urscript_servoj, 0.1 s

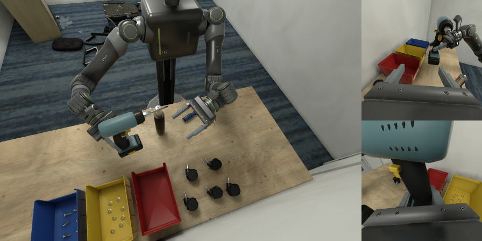R joints 31 56 97 -97 59 -19, 649 -358 257, 76 52 -38, 57 -82 2, 43. L joints 62 -8 76 54 -80 -35, 653 -135 294, 25 -91 -34, -97 -26 0, 90. Torso joints 733. Camera 908 -259 841, -45 20 -87, 30 95 6
servoj([0.5488, 0.9804, 1.6941, -1.7011, 1.0293, -0.3397]) # right
rq_move(155) # right
servoj([1.0810, -0.1310, 1.3293, 0.9379, -1.4013, -0.6055]) # left
rq_move(46) # left
set_torso([0.733])

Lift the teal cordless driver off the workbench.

servoj([0.7123, 0.8477, 1.6794, -1.8188, 1.1691, -0.2717]) # right
rq_move(176) # right
servoj([1.0790, -0.1317, 1.3340, 0.9372, -1.4034, -0.6043]) # left
